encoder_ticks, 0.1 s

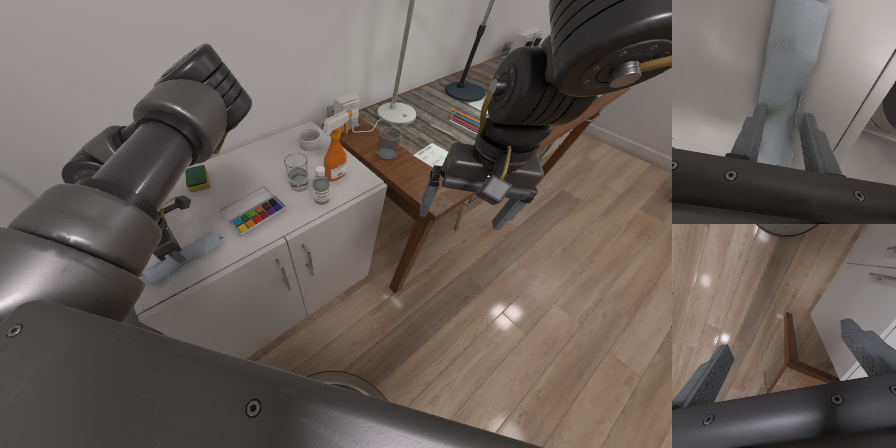R joints 130 17 -115 118 -61 28 -170, 441 -122 287, 0 0 -100, 0 100 0, 110. L joints 95 2 116 123 62 -17 -66, 355 503 51, 8 10 -99, -58 -80 -13, 34. Torso joints 712. Base. Camera 122 18 620, 59 15 -79, 24 -97 0
3530,2238,742,3391,1352,2371,116,110,3130,2065,3373,3444,2750,1860,1297,34,712,0,0,2048

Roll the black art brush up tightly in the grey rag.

3530,2238,742,3392,1352,2371,116,110,3147,2101,3374,3341,2763,2000,1349,34,712,0,0,2048
